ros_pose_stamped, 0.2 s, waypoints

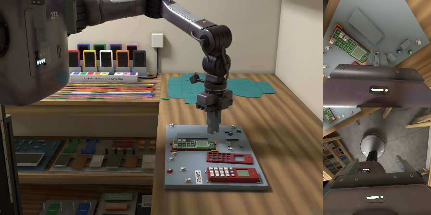R 230 -105 401, 0 0 -100, 0 -100 0, 110. L 508 304 55, 0 0 -100, 59 81 0, 12. Base. Camera 697 -893 530, -27 91 -32, 96 29 0
right_pose: {position: {x: 0.2296, y: -0.1052, z: 0.4010}, orientation: {x: 1.000, y: 0.000, z: -0.001, w: 0.001}}
right_gripper: {position: 0.1100}
left_pose: {position: {x: 0.5076, y: 0.3044, z: 0.0551}, orientation: {x: -0.308, y: -0.951, z: 0.001, w: 0.002}}
left_gripper: {position: 0.0123}
base: {forward: 0.0000, left: 0.0000, turn_left: 0.000}

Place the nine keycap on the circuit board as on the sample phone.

right_pose: {position: {x: 0.2294, y: -0.1048, z: 0.4011}, orientation: {x: 1.000, y: 0.000, z: 0.000, w: 0.001}}
left_pose: {position: {x: 0.4795, y: 0.2699, z: 0.0547}, orientation: {x: -0.658, y: -0.753, z: 0.001, w: 0.001}}
left_gripper: {position: 0.0093}
base: {forward: -0.0002, left: -0.0006, turn_left: 0.000}
